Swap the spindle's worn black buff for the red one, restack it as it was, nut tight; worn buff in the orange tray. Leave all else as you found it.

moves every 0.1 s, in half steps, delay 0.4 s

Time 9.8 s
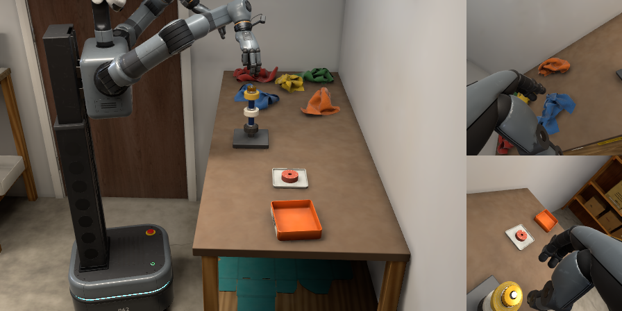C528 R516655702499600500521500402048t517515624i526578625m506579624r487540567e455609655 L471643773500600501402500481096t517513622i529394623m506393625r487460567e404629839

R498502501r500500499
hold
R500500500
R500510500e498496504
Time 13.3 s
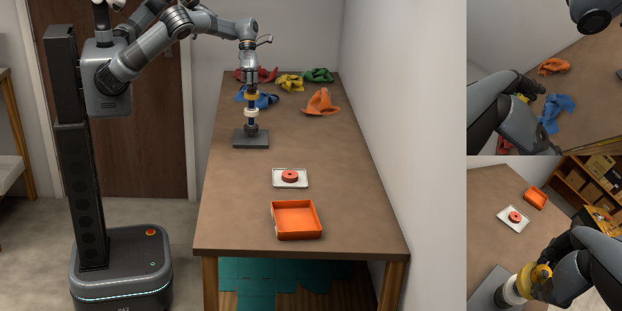C528 R516674706501600500500500400026t517527623i525569625m506569624r487540566e453604670 L471643773500600501402500481096t517513622i529394623m506393625r487460567e404629839

R498498501500480500500t503528489i499484495m500486494r500500497
R498500501500472500500t503531488i499482495m500485494
R498500501500458500500t503532487i499482494m500484493r500501498
R497498499500442500500t504533486i498481494m500483493r500501498e481484456
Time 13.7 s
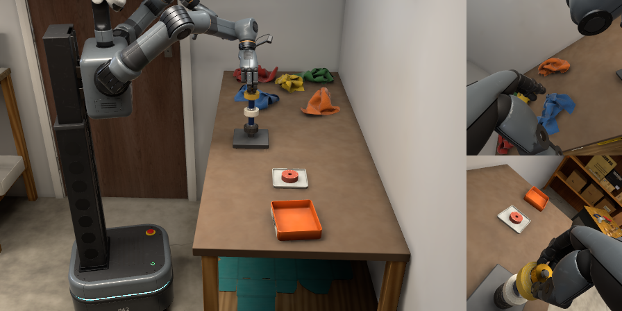C528 R516674706501600500502500400024t517528623i525568625m506569624r487540562e453604669 L471643773500600501402500481096t517513622i529394623m506393625r487460567e404629839

R499500498500420500500t504535484i498479493m500482492
R499500498500402500500r500501499
R497500499502394499500r500501499e467504398
R499500498502392499500
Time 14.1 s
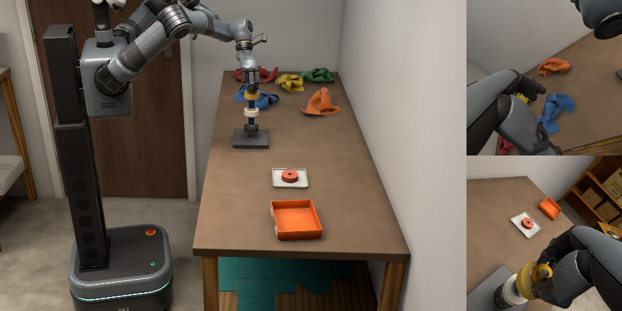C528 R516674707501600500524499403024t517528623i525568625m506569624r487540559e451602665 L471643773500600501402500481096t517513622i529394623m506393625r487460567e404629839

R499500498500392500500
R499500498500394500500e468538407
R499498498502396499500
R501498497502400499500
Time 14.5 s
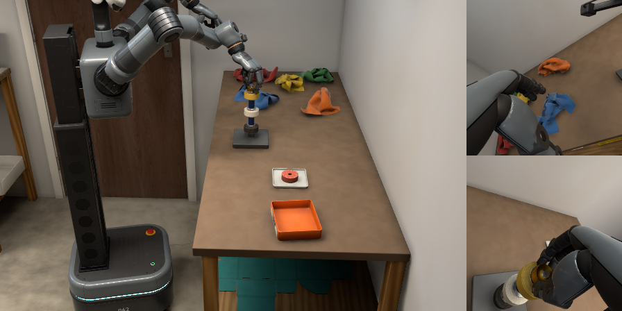C528 R516674707500600500581500442024t516528623i525568625m506569624r487542557e445601647 L471643773500600501402500481096t517513622i529394623m506393625r487460567e404629839

R502498499502408499500e487526466
R502498499500414500500
R503498498500418500500e520542486
R504498500500416500500e536558490
